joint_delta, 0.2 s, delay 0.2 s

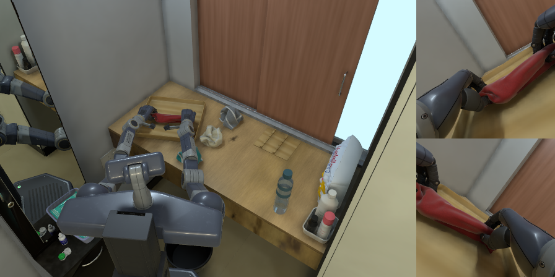R joints -19 70 16 16 -47 -16 38, 844 -6 829, 57 9 -82, 82 3 57, 0, tips 16 43 123, 21 59 126, 4 56 125, -13 53 122, -28 54 109. L joints 4 68 -5 18 54 -22 -47, 856 172 826, 55 -21 -81, -81 13 -58, 0, tips 15 -43 123, 21 -57 125, 4 -55 125, -12 -51 122, -28 -54 109. Torso joints 435. Base. Camera -658 -303 2235, 69 8 -72, 10 -99 -1

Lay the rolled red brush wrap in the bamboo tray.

R500499500499500500500501t499495502i499499500m500493501r500494500l501494500 L500500500500500500500501t501495499i500504499m500501500r500500500l500500500 B500500500
